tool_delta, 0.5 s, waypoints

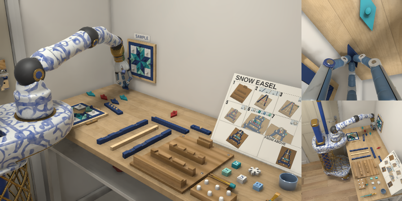R -148 646 1858, 16 98 15, -95 11 30, 8, tips 0 -11 147, 11 6 146, -10 6 147. Base. Camera 696, 0 37 93, 100 0 0

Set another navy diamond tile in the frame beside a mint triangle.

R592526424506504531492t500507497i492496496m508494496 B500500500
